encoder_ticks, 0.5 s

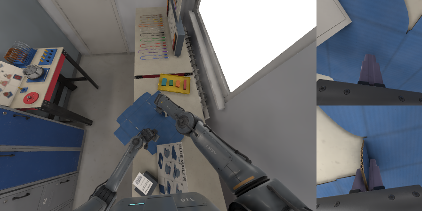R joints 59 -14 -139 18 -45 27 101, 526 -50 22, -5 5 -100, -68 73 7, 7. L joints -7 5 -30 92 -27 -68 16, 328 5 44, 11 -24 -96, 66 74 -12, 0. Torso joints 665. Base. Head -4 67. Camera 218 -4 924, 39 -3 -92, -7 -100 0
2722,1892,471,2248,1537,2352,3200,7,1963,2103,1712,3094,1739,1269,2227,0,665,0,0,2048,2001,2813

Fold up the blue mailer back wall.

2721,1893,475,2248,1539,2348,3201,0,1982,2097,1756,3071,1557,1302,2124,0,665,0,0,2048,2001,2813
